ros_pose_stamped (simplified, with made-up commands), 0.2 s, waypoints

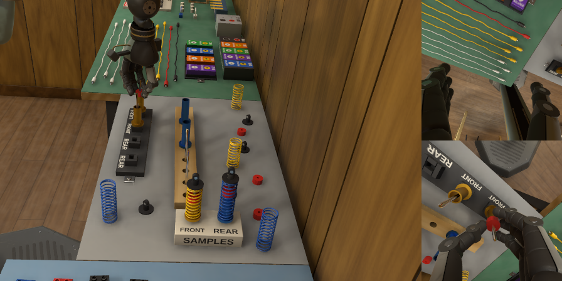R 402 -45 913, -3 4 -100, -41 91 5, 18, tips 0 -16 145, 23 11 145, 0 20 147, -23 10 146. L 445 276 1079, 0 0 -100, 0 -100 0, 126, tips 0 76 145, 23 -74 147, 0 -74 147, -23 -74 147. Base. Camera 153 -1054 1451, 35 76 -55, 93 -37 8
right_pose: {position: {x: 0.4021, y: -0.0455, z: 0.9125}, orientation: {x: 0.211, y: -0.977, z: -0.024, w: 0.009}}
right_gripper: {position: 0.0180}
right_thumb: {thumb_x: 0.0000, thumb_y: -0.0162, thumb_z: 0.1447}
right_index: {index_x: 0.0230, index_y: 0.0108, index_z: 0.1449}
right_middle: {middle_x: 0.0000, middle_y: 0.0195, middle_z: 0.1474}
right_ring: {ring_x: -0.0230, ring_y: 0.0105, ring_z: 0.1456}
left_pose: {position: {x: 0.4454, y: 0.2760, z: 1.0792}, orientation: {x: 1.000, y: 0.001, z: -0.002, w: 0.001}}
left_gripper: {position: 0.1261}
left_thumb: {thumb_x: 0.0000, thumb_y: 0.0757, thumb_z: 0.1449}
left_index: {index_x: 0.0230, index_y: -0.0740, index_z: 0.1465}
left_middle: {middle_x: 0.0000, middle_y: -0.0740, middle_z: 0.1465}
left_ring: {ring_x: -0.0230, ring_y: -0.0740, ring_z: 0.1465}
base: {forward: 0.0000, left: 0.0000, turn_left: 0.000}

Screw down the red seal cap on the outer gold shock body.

right_pose: {position: {x: 0.4011, y: -0.0447, z: 0.9119}, orientation: {x: -0.045, y: -0.999, z: -0.025, w: 0.003}}
right_gripper: {position: 0.0031}
right_thumb: {thumb_x: 0.0000, thumb_y: -0.0072, thumb_z: 0.1417}
right_index: {index_x: 0.0230, index_y: 0.0094, index_z: 0.1449}
right_middle: {middle_x: 0.0000, middle_y: 0.0055, middle_z: 0.1424}
right_ring: {ring_x: -0.0230, ring_y: 0.0089, ring_z: 0.1452}
left_pose: {position: {x: 0.4455, y: 0.2762, z: 1.0790}, orientation: {x: 1.000, y: 0.001, z: -0.001, w: 0.001}}
base: {forward: 0.0000, left: 0.0001, turn_left: 0.000}
